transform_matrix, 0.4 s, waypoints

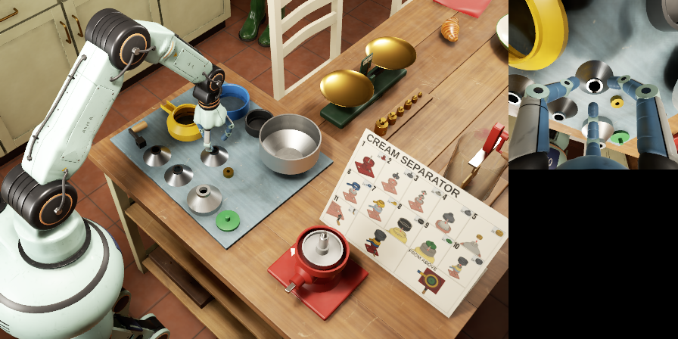R 501 3 79, 0 0 -100, 2 -100 0, 48, tips 0 -32 147, 28 16 147, -27 16 146. Base. Camera -224 -810 1303, 46 41 -78, 66 -75 0
matrix: 1.000 0.019 0.002 0.501 0.019 -1.000 -0.003 0.003 0.002 0.003 -1.000 0.079; gripper: 0.048; thumb: 0.000 -0.032 0.147; index: 0.028 0.016 0.147; middle: -0.027 0.016 0.146
base: 0.000 0.000 0.000

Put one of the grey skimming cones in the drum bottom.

matrix: 1.000 0.019 0.004 0.494 0.019 -1.000 0.000 -0.004 0.004 0.000 -1.000 0.078; gripper: 0.049; index: 0.028 0.016 0.146; middle: -0.028 0.016 0.146
